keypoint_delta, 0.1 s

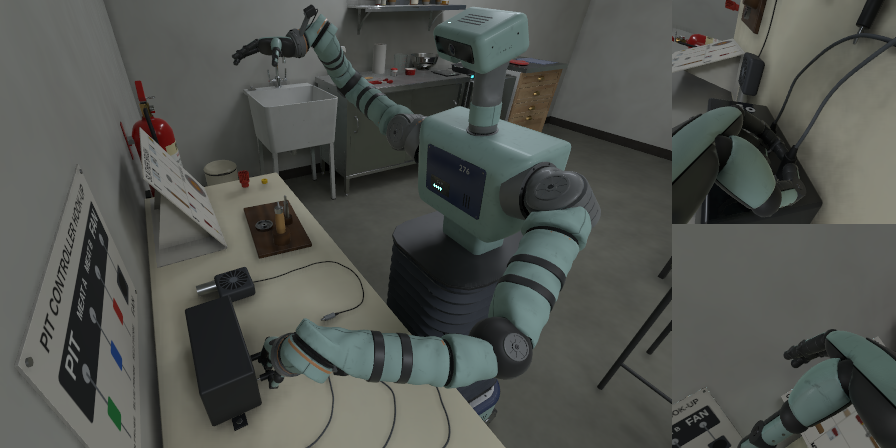R -187 126 866, -31 33 -89, -95 -7 30, 81, tips 13 -10 103, 18 89 104, 3 90 105. L -130 590 369, -38 91 -18, 42 0 -91, 2, tips 15 -29 91, 16 -48 92, 5 -38 54. Base. Camera 625, 0 56 83, 100 0 0

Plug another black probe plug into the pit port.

R499500500 L497501497498500505501500497t502479486i504519486m500500499 B500500500
